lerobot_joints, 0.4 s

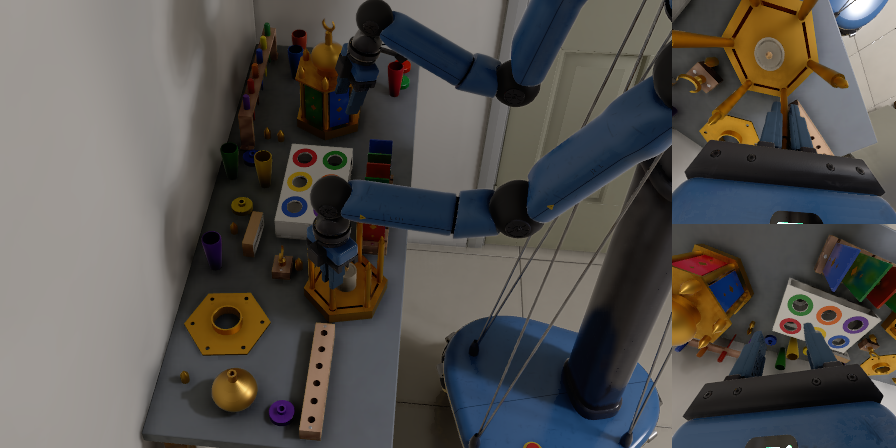R joints 23 4 112 0 -102 -36, 467 -379 213, 22 -9 -97, -21 97 -14, 54. L joints -19 27 65 0 -92 49, 568 48 124, 0 0 -100, -50 86 0, 12. Torso joints 815. Base. Camera 724 1082 1404, -11 -67 -73, -99 16 0
{"right_j1.pos": 22.9, "right_j2.pos": 4.4, "right_j3.pos": 112.2, "right_j4.pos": 0.0, "right_j5.pos": -102.5, "right_j6.pos": -36.2, "right_grip.pos": 58, "left_j1.pos": -18.9, "left_j2.pos": 27.0, "left_j3.pos": 65.2, "left_j4.pos": 0.2, "left_j5.pos": -92.3, "left_j6.pos": 49.1, "left_grip.pos": 13, "t1.pos": 815.4, "forward.pos": 0.0, "left.pos": 0.0, "turn_left.pos": 0.0}

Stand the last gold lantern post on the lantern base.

{"right_j1.pos": 22.9, "right_j2.pos": 4.4, "right_j3.pos": 112.2, "right_j4.pos": 0.0, "right_j5.pos": -102.5, "right_j6.pos": -36.2, "right_grip.pos": 58, "left_j1.pos": -18.9, "left_j2.pos": 27.2, "left_j3.pos": 62.9, "left_j4.pos": 0.2, "left_j5.pos": -90.2, "left_j6.pos": 49.1, "left_grip.pos": 0, "t1.pos": 815.4, "forward.pos": 0.0, "left.pos": 0.1, "turn_left.pos": 0.0}
